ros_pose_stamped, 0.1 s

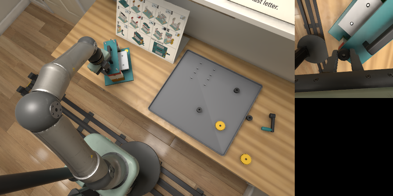R 431 287 141, 0 0 -100, 100 -3 0, 26. Base. Camera 267 -207 958, 17 27 -95, 54 -83 -14
pose: {position: {x: 0.4308, y: 0.2869, z: 0.1410}, orientation: {x: 0.716, y: 0.698, z: 0.001, w: 0.001}}
gripper: {position: 0.0259}
base: {forward: 0.0000, left: 0.0000, turn_left: 0.000}

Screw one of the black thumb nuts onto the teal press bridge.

pose: {position: {x: 0.4309, y: 0.2869, z: 0.1400}, orientation: {x: 0.864, y: 0.503, z: 0.001, w: 0.001}}
gripper: {position: 0.0126}
base: {forward: 0.0000, left: 0.0001, turn_left: 0.000}
